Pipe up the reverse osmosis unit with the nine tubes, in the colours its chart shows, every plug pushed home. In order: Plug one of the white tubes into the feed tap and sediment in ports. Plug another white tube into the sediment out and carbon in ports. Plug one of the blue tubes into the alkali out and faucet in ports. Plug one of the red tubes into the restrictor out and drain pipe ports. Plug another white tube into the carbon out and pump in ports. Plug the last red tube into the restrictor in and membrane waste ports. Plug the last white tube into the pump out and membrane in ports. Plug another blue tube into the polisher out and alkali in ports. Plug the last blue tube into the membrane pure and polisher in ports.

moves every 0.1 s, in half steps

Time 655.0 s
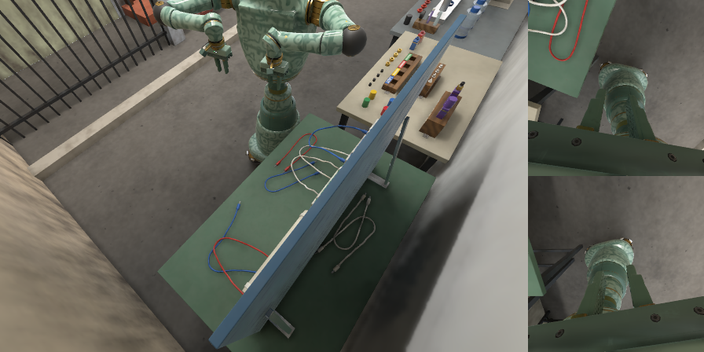C559 R442694516500600500411500546030e381642556 L504694484500600500411500546029e571628457

B467527465
B469526466
R500500498 B471524468
B473522470
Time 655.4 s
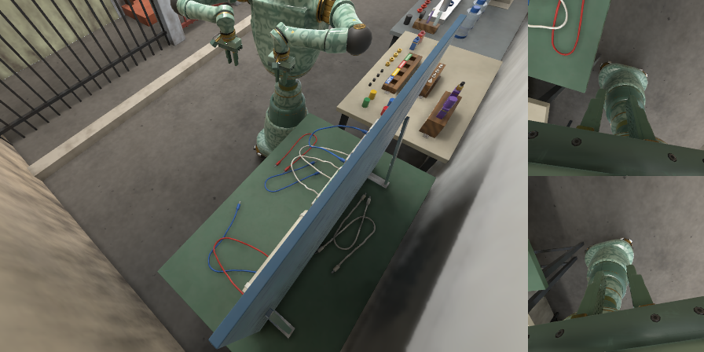C559 R453694530500600500417500555030e396642575 L512694491500600500416500555029e575628458

B474520473
B476518475
B479517477
B481516479
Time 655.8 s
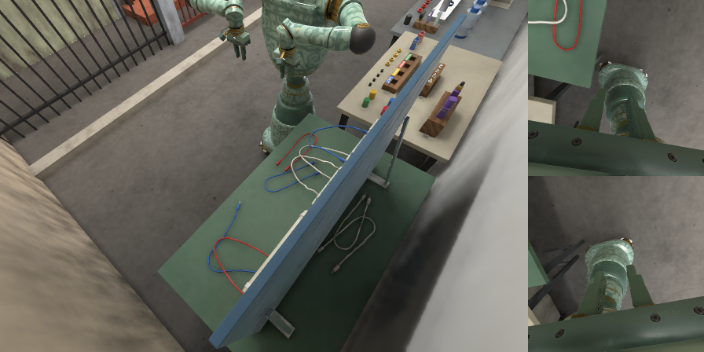C559 R462694540500600500421500561030e409642589 L518694497500600500421500561029e578628459

B483514482
B485511484
B487510486
B490508489
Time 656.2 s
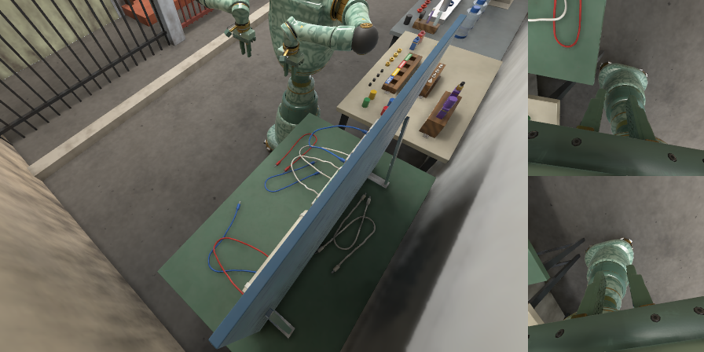C559 R468694546500600500424500565030e418642598 L522694500500600500424500565029e581628459

B492506492
B494504494
hold
B499504499
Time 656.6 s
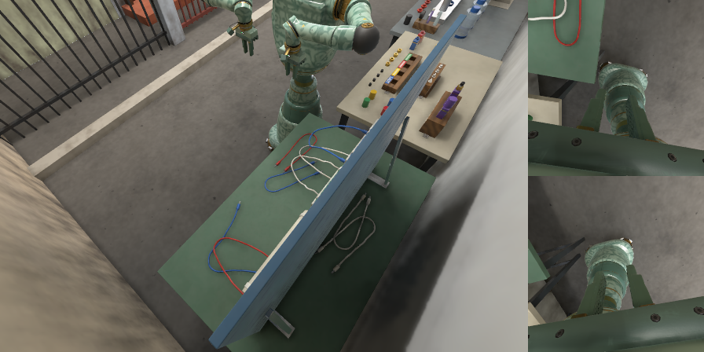C559 R471694548500600500425500567030e421642601 L523694501500600500425500566029e581628459

B499512500
B499521500
B499525501
B499521501
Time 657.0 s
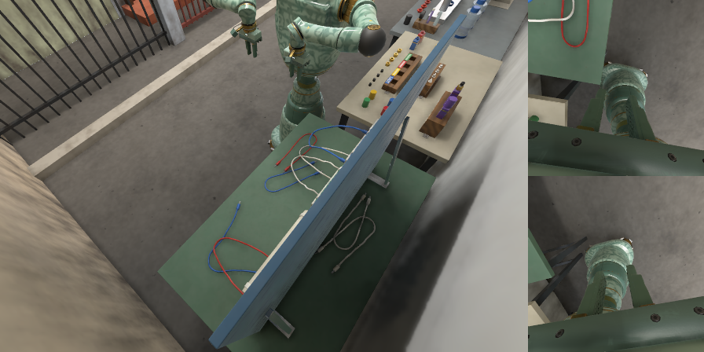C559 R477694543500600500425500566030e427642596 L529694496500600500425500566029e587628454

hold
hold
L494498506
L506500498502494498500
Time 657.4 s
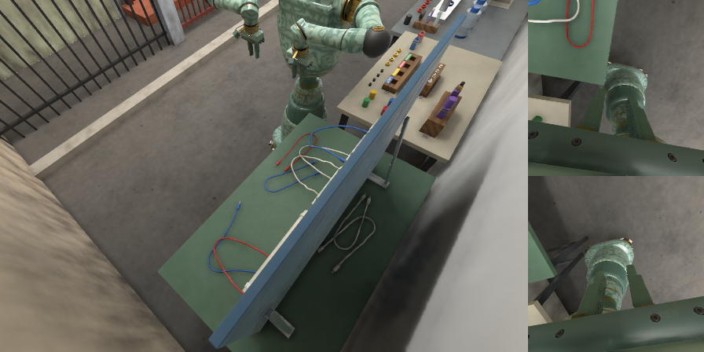C559 R478694542500600500425500566030e429642594 L531694495500600500425500566029e589628453

L518500488504488498500
L528500482508478494500
L536502479512468492500
L544504473514458490500
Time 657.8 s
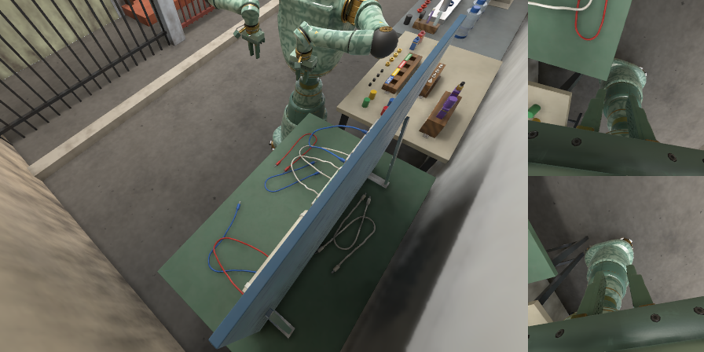C559 R479694541500600500425500566030e429642594 L536694491503600506415499553029e597628452

L551502467518452490500
L555502463520450492500
L555502465520450494500
L555504467520448496500
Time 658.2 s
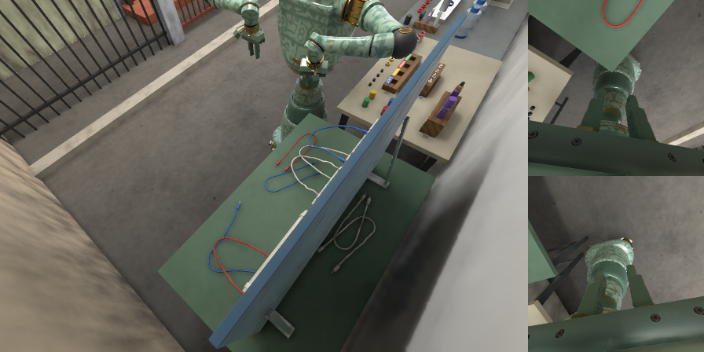C559 R479694541500600500425500566030e429642594 L547695484504597522402500520029e614631454

L553504467520448498500
L555504465520450500500
L555502465520450502500
L555502467520450504500
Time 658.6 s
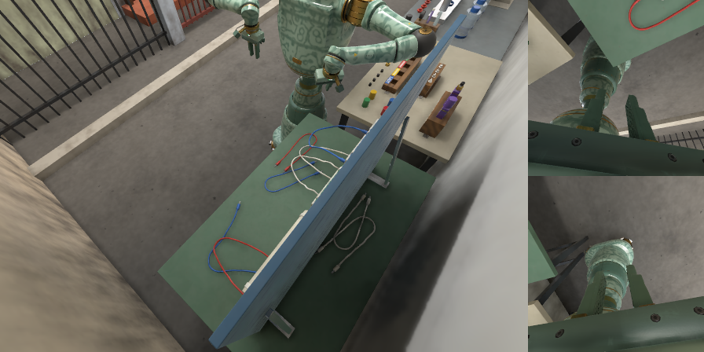C559 R479694541500600500425500566030e429642594 L558695477493593536402499481029e634636462

L553502467520450506500
L553502467520450508500
L553502467518450510500
L553504467518450510500
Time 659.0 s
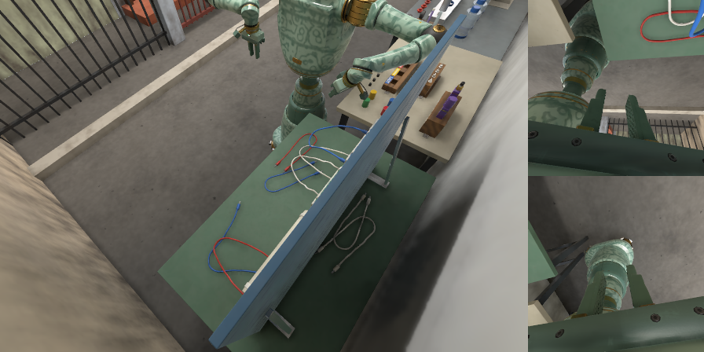C559 R479694541500600500425500566030e429642594 L569696470472586543416499446029e651641474

L553504467516450512500
L553502467514450514500
L551502467512450516500e549522575
L551502467510450518500e543526577
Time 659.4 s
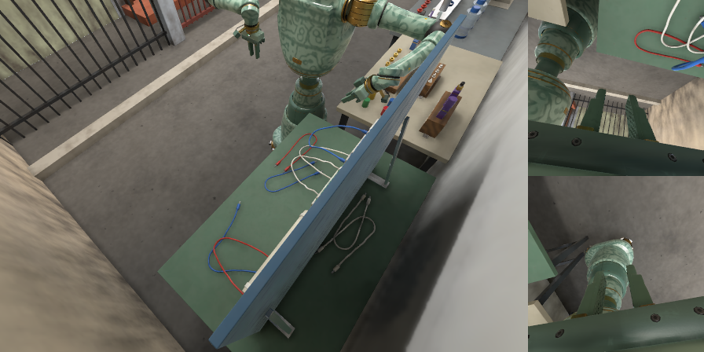C559 R479694541500600500425500566030e429642594 L580697462448577538442500419029e663645489

L553502467510450518500e537528577
L555502467506450518500
L559500465504450514500
L571494461502452508500
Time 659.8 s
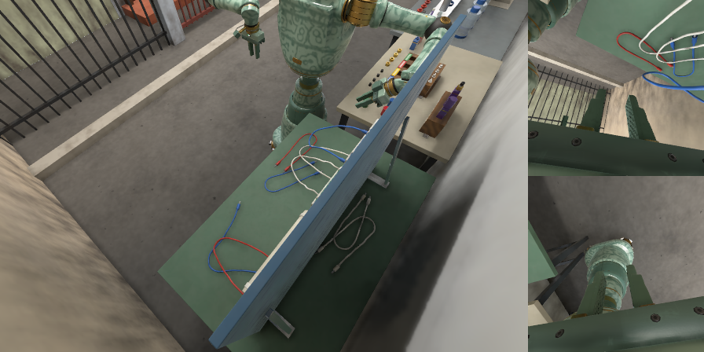C559 R479694541500600500425500566030e429642594 L592697455428567518475500403029e670650506

L585492459500454500500e517506566
L597488456500454492500e513502558
L605486452500454488540e511488544
L601482444500456490540e506484528
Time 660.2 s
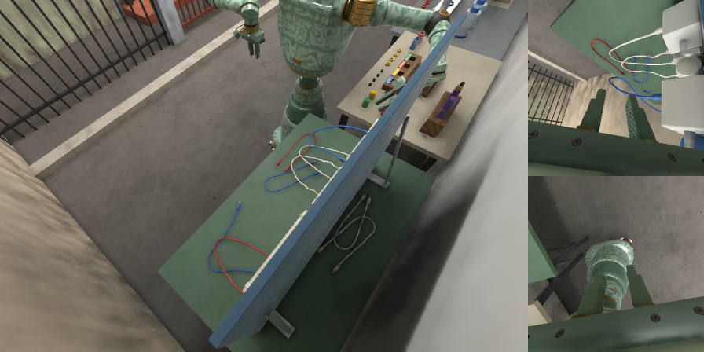C559 R479694541500600500425500566030e429642594 L612695445428569493510500400038e673650518

L593480433500458496540e502492506
L579480419498460504540e498500490
L567478407494460512532e494512472
L556476397490462518500
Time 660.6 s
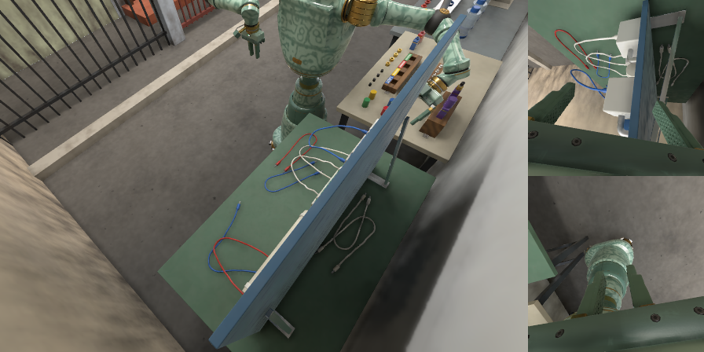C559 R479694541500600500425500566030e429642594 L630690428432567471539500408110e673650516

L550476391486462520500
L548476389484462520500
L548474389482462520500e483522450
L542476401482464518500e481532456
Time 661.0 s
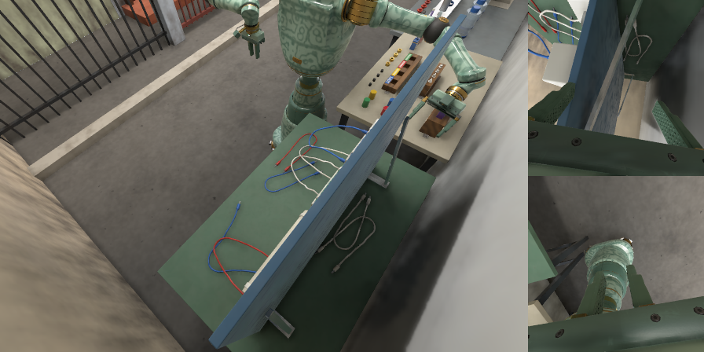C559 R479694541500600500425500566030e429642594 L641685405433552447562500422110e670654506

L537480415486470514500e477534462
L525484440488478508500e484520472
L513490460492486504500
L506494480496492502500
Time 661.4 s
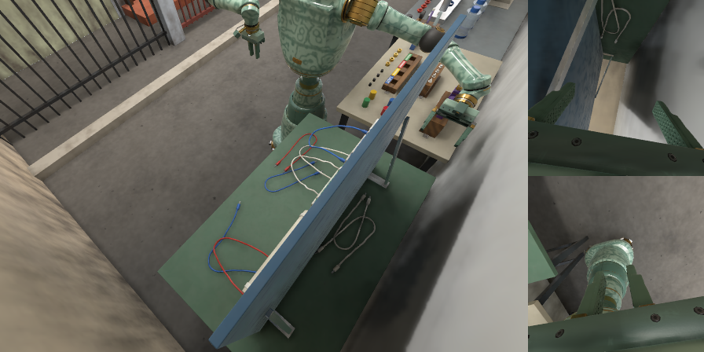C559 R479694541500600500425500566030e429642594 L647682391440542432575500433110e666658500

hold
hold
hold
L496498500 B500501501
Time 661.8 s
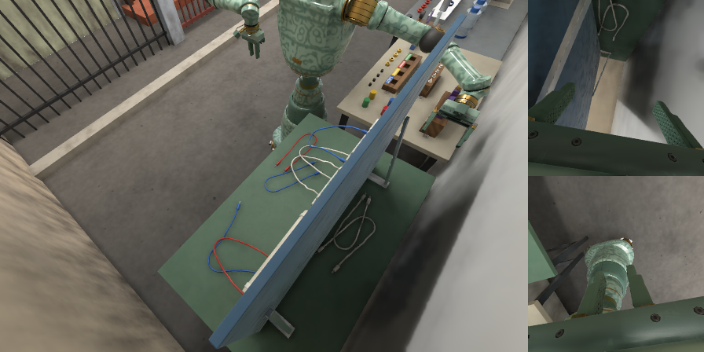C559 R479694541500600500425500566030e429642594 L647682390441542431576500435110e666658499

L490498498500502500500 B501501504
L482500494500504500500 B502500507
L474500490500506500500 B504500511
L466498491500506500500 B505500514
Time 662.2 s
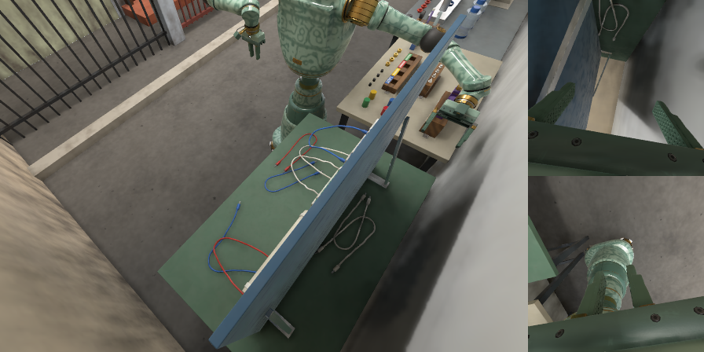C559 R479694538500600500424500565030e428642591 L647682390440542432575500434110e667658499

L460500489500506500500 B506500517
L456500487500508500500 B506501519
L454498487500510500500 B507501521
L454498485500510500500 B507501522
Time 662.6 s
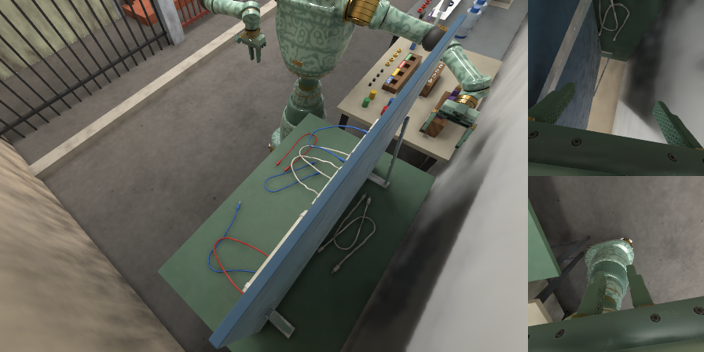C559 R480694532500600500420500560030e426642582 L647682390440542432575500434110e668656499

L452500485500508500500 B507501522
L452498487498508500500 B507501521
L456498489498508500500 B507500520
L460498489500508500500 B506500518
